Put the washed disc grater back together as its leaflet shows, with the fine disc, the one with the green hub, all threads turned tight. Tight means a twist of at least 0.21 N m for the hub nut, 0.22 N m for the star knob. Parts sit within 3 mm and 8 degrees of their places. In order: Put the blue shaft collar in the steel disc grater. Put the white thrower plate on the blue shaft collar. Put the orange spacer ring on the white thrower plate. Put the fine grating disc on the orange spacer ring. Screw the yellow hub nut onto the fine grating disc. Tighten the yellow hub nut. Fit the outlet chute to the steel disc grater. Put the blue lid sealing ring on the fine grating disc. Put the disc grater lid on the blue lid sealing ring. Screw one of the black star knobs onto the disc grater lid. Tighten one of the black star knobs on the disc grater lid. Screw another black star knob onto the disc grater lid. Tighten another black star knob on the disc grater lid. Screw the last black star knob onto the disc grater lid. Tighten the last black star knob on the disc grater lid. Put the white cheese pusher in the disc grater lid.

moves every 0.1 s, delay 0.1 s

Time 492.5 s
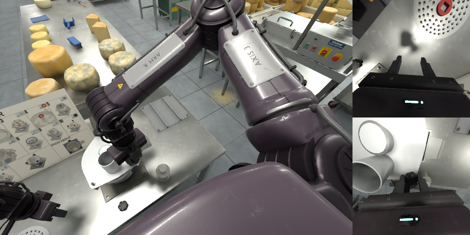C552 R465636305500600500582500557034e524531333 L396660266500600500402500517052e378556203

R501500499500556500500e503513505
R501500499500556500500
R501500499500556500500
R501500499500556500500e503512504
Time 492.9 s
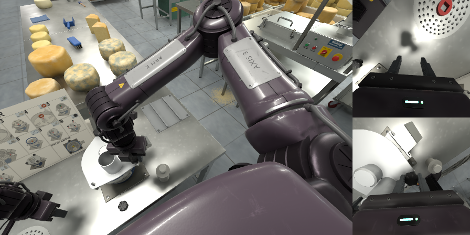C552 R465636305500600500597500476034e525537335 L396661266500600500402500517052e378556203

R501500499500556501500e500500500
R501500499500556501500
R501500499500556500500e502503502
R501500499500556500500e498498499
